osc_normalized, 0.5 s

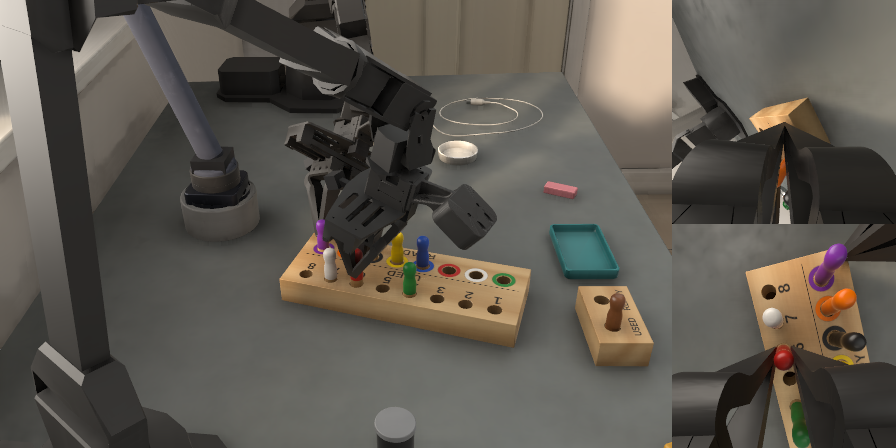R 208 -164 54, -23 9 -97, 40 92 -1, 13. L 151 -70 42, -17 -74 -65, 64 42 -64, 0. Camera 294 -779 494, -15 84 -53, 99 14 -5

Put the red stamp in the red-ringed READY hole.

[0.152, 0.049, 0.351, 0.143, -0.066, 0.003, 0.92, 0.000, 0.000, 0.000, 0.000, 0.000, 0.000, 1.00]
